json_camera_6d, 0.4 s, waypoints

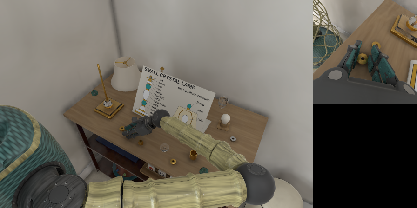R -145 148 1144, -73 35 59, 22 -70 68, 28. Base. Camera 943, -3 -70 -71
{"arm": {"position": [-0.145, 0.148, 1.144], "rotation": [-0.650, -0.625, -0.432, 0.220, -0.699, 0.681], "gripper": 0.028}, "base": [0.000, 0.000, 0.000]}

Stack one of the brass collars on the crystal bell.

{"arm": {"position": [-0.172, 0.018, 1.085], "rotation": [-0.645, -0.640, -0.418, 0.256, -0.696, 0.671], "gripper": 0.018}, "base": [0.000, 0.000, 0.000]}
